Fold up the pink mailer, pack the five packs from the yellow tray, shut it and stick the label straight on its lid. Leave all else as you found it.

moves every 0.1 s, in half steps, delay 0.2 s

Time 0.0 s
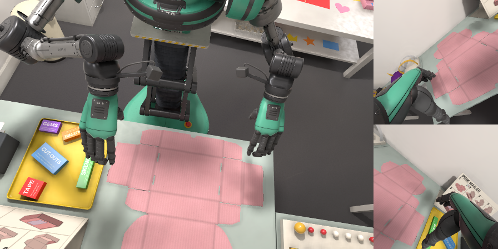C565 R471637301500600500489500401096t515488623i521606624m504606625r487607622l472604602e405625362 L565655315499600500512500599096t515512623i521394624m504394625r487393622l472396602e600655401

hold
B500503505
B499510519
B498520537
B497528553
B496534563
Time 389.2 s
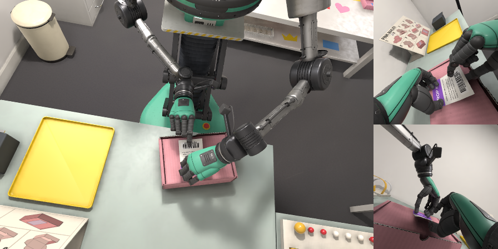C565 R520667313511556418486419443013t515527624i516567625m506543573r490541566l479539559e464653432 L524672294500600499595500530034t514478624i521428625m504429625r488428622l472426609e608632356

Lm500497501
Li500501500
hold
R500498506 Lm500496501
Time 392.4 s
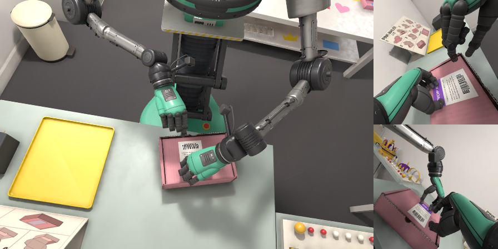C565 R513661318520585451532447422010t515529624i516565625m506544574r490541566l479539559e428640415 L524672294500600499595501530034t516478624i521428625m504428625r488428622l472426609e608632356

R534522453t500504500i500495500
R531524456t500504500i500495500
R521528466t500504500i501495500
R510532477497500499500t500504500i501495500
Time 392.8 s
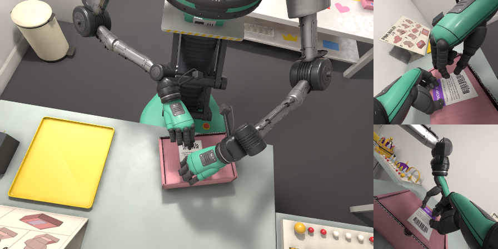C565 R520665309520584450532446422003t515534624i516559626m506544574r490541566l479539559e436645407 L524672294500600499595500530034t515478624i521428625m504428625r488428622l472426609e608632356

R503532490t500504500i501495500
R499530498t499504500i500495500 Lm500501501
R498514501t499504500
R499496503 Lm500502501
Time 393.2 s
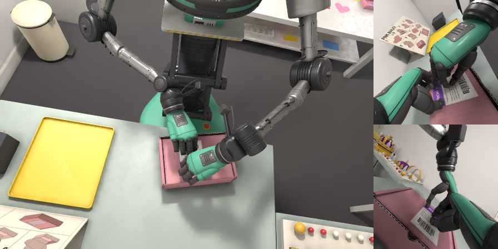C565 R522671305520584449531445423000t515540624i517554626m506544574r490541566l479539559e440648405 L524672294500600499595500530034t515478624i521428625m504428625r488428622l472426609e608632356

R498486511t500501499i501491497m500500499r500500499
R496488529t501507497i502487495m500500497r500500497l500500498
R495496538t501511496i502486495e494498534
R496506534m500500497r500500497l500500497
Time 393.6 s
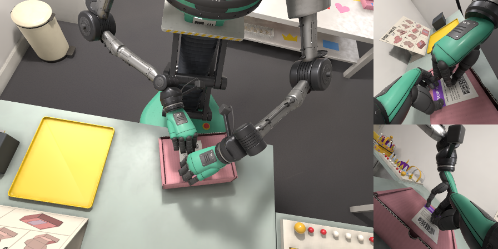C565 R521670307520584449531445422000t515541624i516552626m506544574r490541566l479539559e440648406 L524672294500600499595501530034t515478624i521428625m504429625r488428622l472426609e608632356

R499514520m500500497r500500497
R498520507i502487495m500500497r500500497l501501498
R500518500m500500497r500500497l501501498
Rm500500497r500500497l500501498 Lm500501500
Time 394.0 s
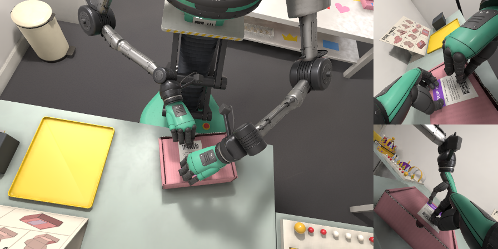C565 R521671313520583449531445423000t514542624i517551626m506544570r490540562l479540556e439647412 L524672294500600499595501530034t515478624i521428625m504429626r488428622l472426609e608632356

Rt502509497m500500497l500500498
Rm500500497r500501497l500500498 Lm500500499
Rm500500497l500501498
R499504496t502505498i502489496m500500499r500500499l500500499 L504498499t500503500i500497501m500496500r500497500l500497500
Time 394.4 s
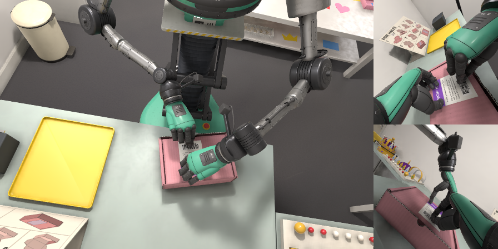C565 R521672313520583448531445423000t514544623i516553626m507544566r490540559l479541553e439647413 L524672294500600499595501530034t515478624i521428625m504429625r488428622l472426609e608632356

R500490496t501493500i500501499m500499504r500499502l500500502 L504482499t501504500
R501474497t501480501i499519501m500501507r500499506l500499503 L506466500
R499458503t500478501i498523500m500501508l501498506 L510456505
R493450509i499518500m500500502e487492494 L527454515
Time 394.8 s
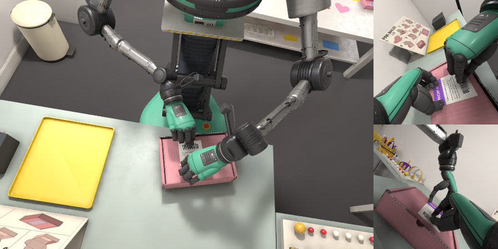C565 R521671312520584449531445422000t515540623i516553625m507543567r490540559l478541553e438647412 L525670294500600500595500530039t515480624i522426626m504426625r488425622l472424609e608632356

R486446514t500491500m500500502r500500502l500499504 L550458524
R466454511495498498500m500500502r500500502l500500502 L571462529500498500500
R437466498490494495500m500500503r500500502e427446510 L580464532501494502500
R413478486487492494500r500500502e404418506 L587468533500488504500
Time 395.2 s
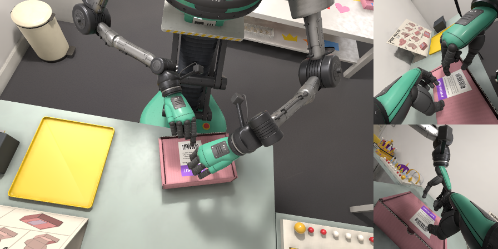C565 R519660314520583449531445423024t515520624i515574626m507544572r490540564l479539559e435645410 L532661297500600499595500531041t515481624i522426626m504425625r488425622l472423609e614630357

R402480479485492493500e403402503 L596470532498480505500
R402480477485492493500e420404509 L600472533498476507500
R405482480485492493500e444422521 L601474530498474507500
R421486483487492494500e468450529 L589478526498478507500e576442572
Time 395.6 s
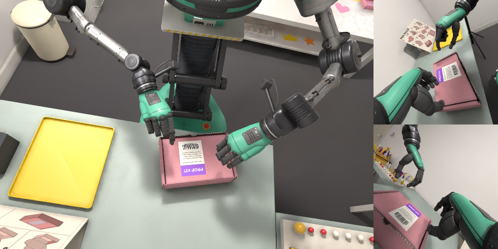C565 R501655311527577442532436430025t515519624i515574626m507544574r490540566l479539560e418630412 L550655303497600497591504540041t515481624i522426626m504425625r488425622l472423609e630626368

R442492488492494495500e491484533 L567484520500484504500
R463496493 L541488512499490503500
R481500496497500499500
hold
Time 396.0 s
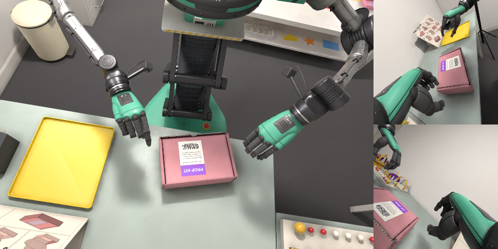C565 R487652308532571438533430437025t515519624i515574626m507544574r490540566l479539560e411619417 L567650308493600495585509553041t515481624i522426626m504425625r488425622l472423609e646616382

hold
hold
hold
hold
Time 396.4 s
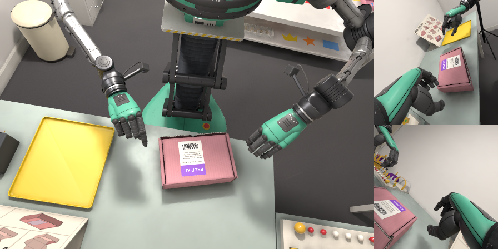C565 R485652308533571437533429438025t515519624i515574626m507544574r490540566l479539560e411620419 L568650308493600495584509554041t515481624i522426626m504425625r488425622l472423609e648613384

hold
hold
hold
hold
